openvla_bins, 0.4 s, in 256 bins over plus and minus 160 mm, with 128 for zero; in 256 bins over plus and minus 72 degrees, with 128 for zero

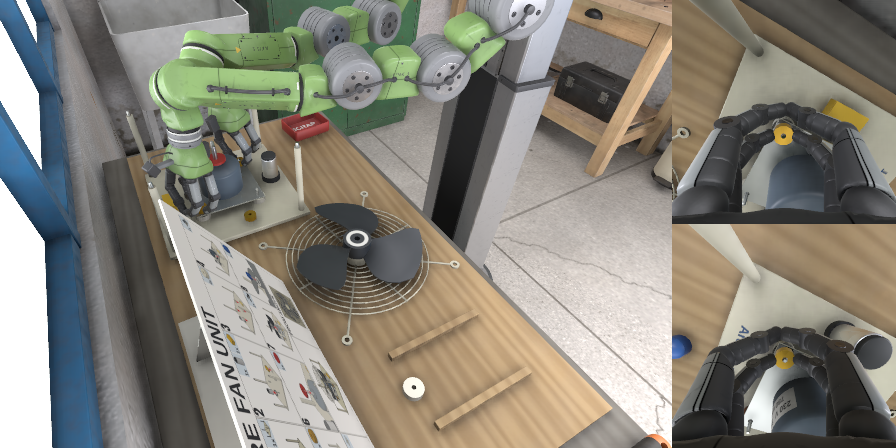R -221 -168 999, 14 64 76, 81 37 -46, 0, tips 18 -8 142, 18 3 141, -18 18 146, -18 -17 146. L -294 -32 859, -10 80 59, -81 -41 42, 0, tips 18 7 143, 18 -4 141, -18 -17 146, -18 17 146. Base. Camera 630, 1 -72 -69

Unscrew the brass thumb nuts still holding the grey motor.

118 127 129 128 66 68 10 128 114 134 128 148 137 128 146 137 128 110 137 139 129 127 129 66 68 11 128 144 134 128 108 137 128 110 137 128 147 137 128 128 128
